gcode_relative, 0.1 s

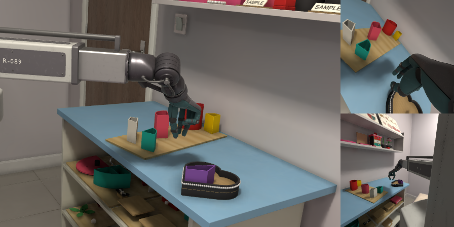R 667 161 119, 0 2 -100, 50 87 1, 16, tips 15 32 122, 24 63 123, 6 63 123, -9 31 78, -18 32 70. Base. Camera 691 -989 490, -4 96 -27, 99 7 8

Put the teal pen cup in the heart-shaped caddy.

G91 G1 X-12.2 Y22.8 Z-3.1 A0.0 B0.3 C-7.7 S16.1
